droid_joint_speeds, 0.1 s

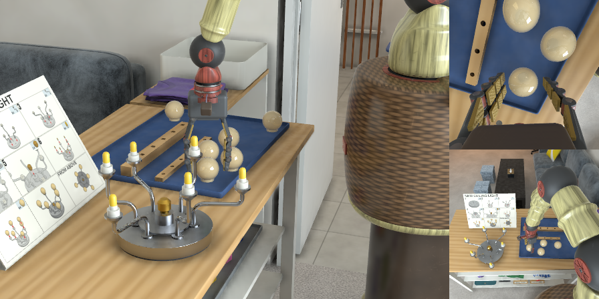R joints 1 27 46 90 0 18 85, 528 -7 912, 0 0 -100, -100 -6 0, 74. Torso joints 411. Base. Camera 436 1673 1602, 3 -93 -36, -100 -3 0

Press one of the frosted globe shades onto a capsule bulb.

[0.01, 0.01, 0.00, -0.01, 0.00, 0.00, -0.01, 0.66, 0.000, 0.000, 0.000, 0.00]
